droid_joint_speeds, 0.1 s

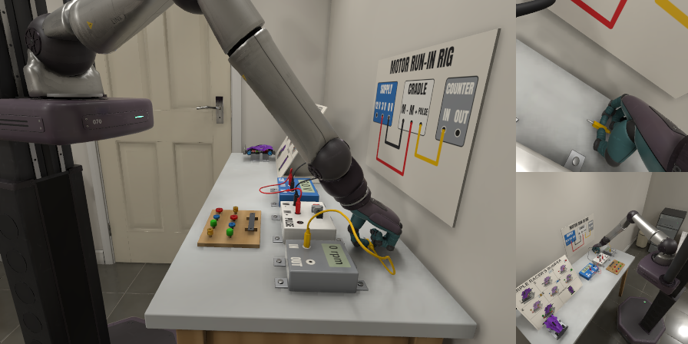R joints 9 77 19 69 41 3 -64, 701 100 -3, -3 12 -99, 96 29 0, 0, tips 18 35 106, 20 55 107, 7 43 70, -10 40 62, -22 40 56. Torso joints 781. Base. Camera 628 -470 315, -29 92 -28, 95 30 1

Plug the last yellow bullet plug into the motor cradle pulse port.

[-0.01, -0.02, -0.02, 0.00, 0.00, 0.02, 0.01, 1.00, 0.003, 0.009, -0.008, 0.002, -0.014, -0.007, 0.000, 0.000, 0.000, -0.010, 0.002, -0.004, 0.000, 0.000, 0.000, 0.001, 0.000, 0.000, 0.00]
